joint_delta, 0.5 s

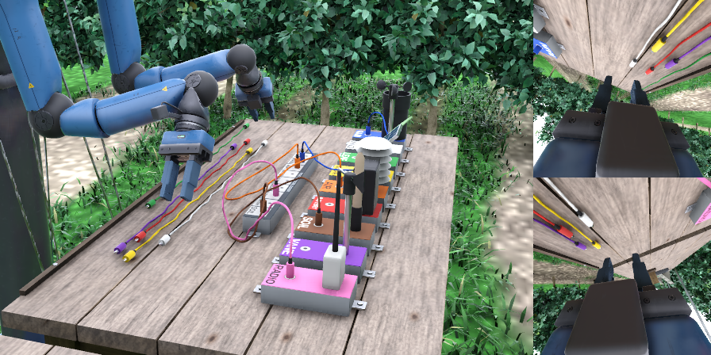R joints -11 7 102 -42 -109 -80, 471 -283 118, 3 -64 -77, 97 -17 17, 36. L joints 1 0 109 -39 -100 -90, 448 362 115, 8 62 -78, -97 -13 -21, 36. Torso joints 736. Base. Camera 971 -1377 582, -27 90 -34, 96 29 1

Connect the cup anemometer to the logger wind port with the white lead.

R402466385397507510500 L535485358359615455500 B500500500
